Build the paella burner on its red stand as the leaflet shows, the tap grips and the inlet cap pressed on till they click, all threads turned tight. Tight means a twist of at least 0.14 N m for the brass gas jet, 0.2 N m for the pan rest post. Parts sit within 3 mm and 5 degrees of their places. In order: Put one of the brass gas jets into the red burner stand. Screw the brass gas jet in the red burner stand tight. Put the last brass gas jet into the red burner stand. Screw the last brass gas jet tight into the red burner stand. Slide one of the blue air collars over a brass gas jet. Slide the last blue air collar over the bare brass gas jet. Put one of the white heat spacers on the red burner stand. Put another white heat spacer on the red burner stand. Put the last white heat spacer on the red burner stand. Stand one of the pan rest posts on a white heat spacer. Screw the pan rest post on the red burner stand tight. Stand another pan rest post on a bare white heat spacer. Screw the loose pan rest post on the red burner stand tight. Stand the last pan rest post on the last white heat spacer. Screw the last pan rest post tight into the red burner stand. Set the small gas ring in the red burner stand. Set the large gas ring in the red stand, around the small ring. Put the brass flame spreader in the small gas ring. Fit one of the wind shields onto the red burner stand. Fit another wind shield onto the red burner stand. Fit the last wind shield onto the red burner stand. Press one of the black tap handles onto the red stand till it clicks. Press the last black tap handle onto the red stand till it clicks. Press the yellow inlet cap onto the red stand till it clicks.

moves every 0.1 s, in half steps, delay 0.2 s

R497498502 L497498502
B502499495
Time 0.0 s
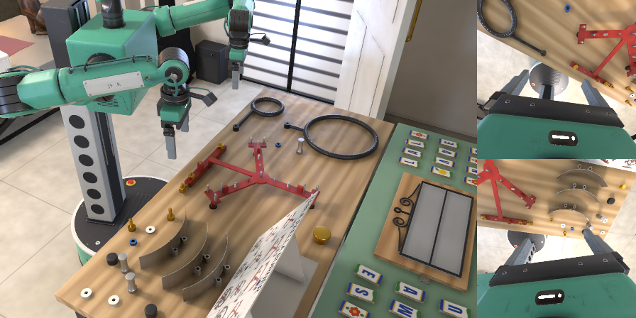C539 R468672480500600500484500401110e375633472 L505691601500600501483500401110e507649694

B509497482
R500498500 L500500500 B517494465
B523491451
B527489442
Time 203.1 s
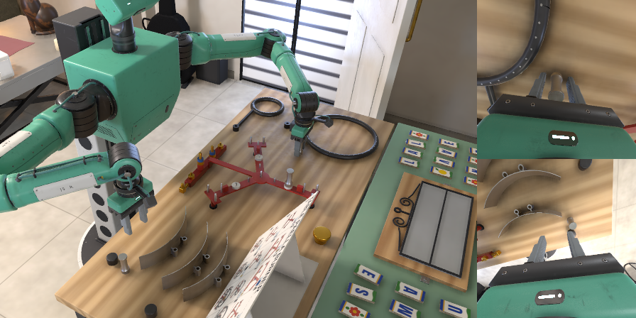C539 R435720446501600500444501417044e342674429 L566754581500600500452500412043e540683670

R488562495500492500500
R496542500
R496522502
hold
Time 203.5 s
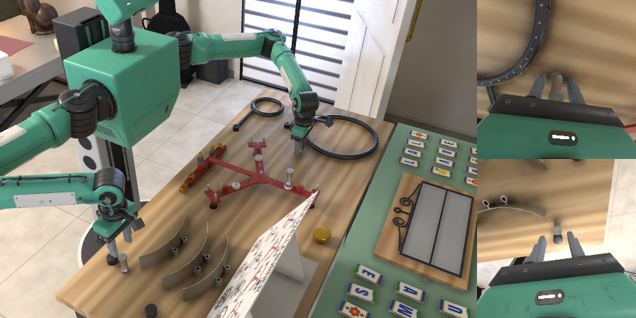C539 R430732442500600501452501412044e338673432 L566754580500600500452500412043e540683669

R499498503
hold
hold
hold
R499498503
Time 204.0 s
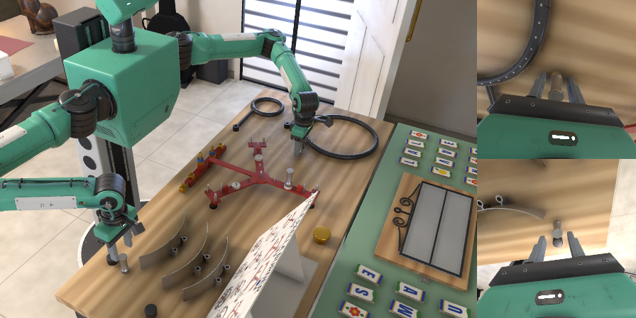C539 R429735442500600500452500412044e338673432 L566754580500600500452500412043e540683669

R500498504
hold
hold
hold
L500498500
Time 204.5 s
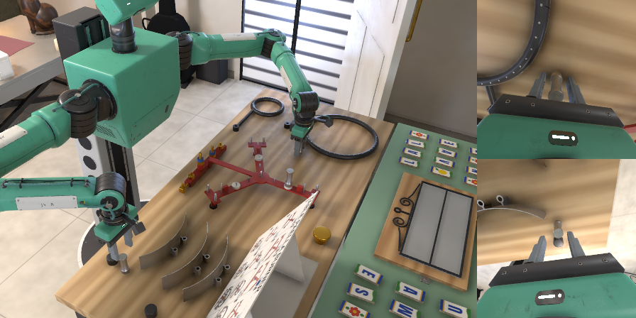C539 R430735442500600500452500412044e338673432 L566754580500600500452500412043e540683669

L502498499500500500460
L500498500500500500460
L498498501500500500462
hold
hold
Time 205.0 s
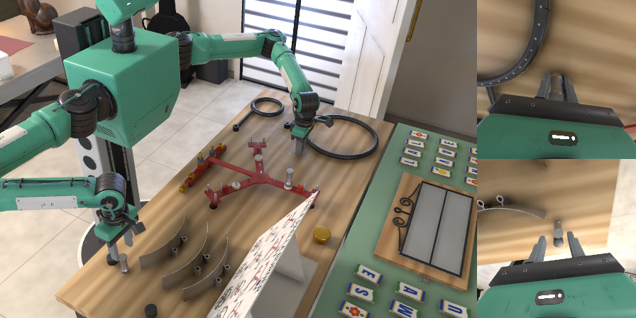C539 R430735442500600500452500412044e338673432 L566754580500600501452500412024e540683669

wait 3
L499474503
L498448501500496500500
L496432497500474500500
L491426496500450500500
L478434489500426500500
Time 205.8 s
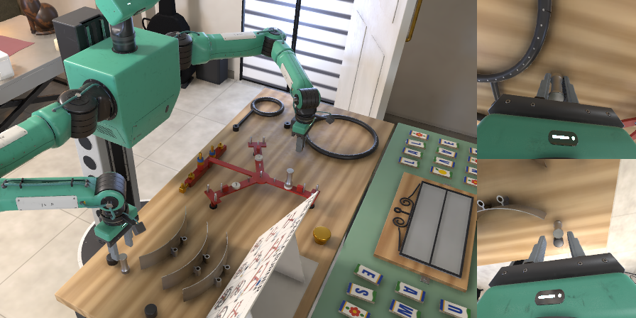C539 R430735442500600500452500412044e338673432 L566747580500600501456501410024e540680670

L465448482498410501500e506480490
Re505502497 L457464475498404501500
L451470472500402500500
L447476469500402500500
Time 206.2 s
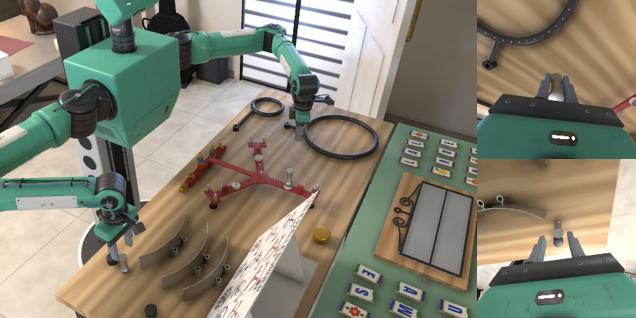C539 R430735442500600500452500412044e338673432 L560734577500600500514500401024e540676668

L447482469498400501500
L447486469498402501500
L445488470500402500500
L444490469500402500500
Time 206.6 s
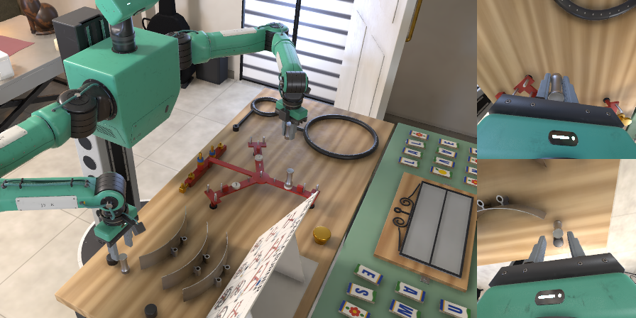C539 R430735442500600500452500412044e338673432 L551730571500600500572500431024e542675665

L446492468498402501500
L444496469498402501500e510494460
L444500469500400500500e513496461
L447508469500400500500e512504459
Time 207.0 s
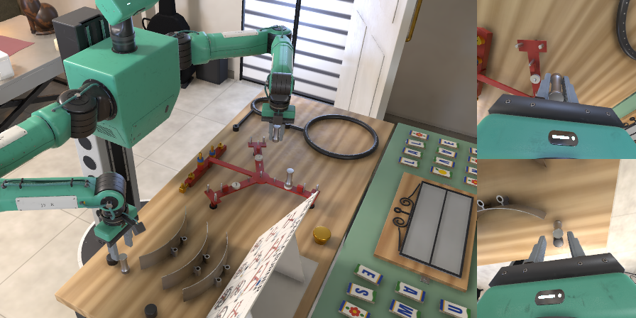C539 R430735442500600500452500412044e338673432 L537728563500600500600500508024e545674655

L454518473498406501500e510506460
L468528483498426501500
L485532494500452500500
L494522501500476500500
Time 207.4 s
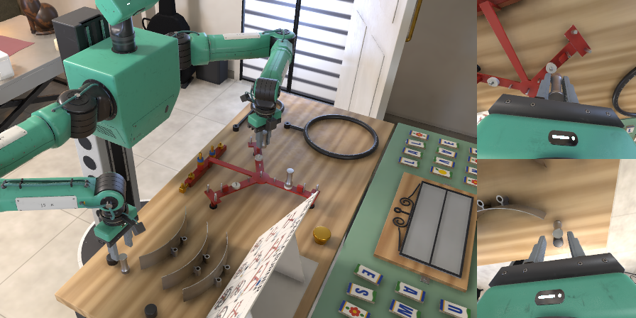C539 R430735442500600500452500412044e338673432 L527730557500600500574500567024e547675649

hold
R499498503
L499496503500500500500
hold
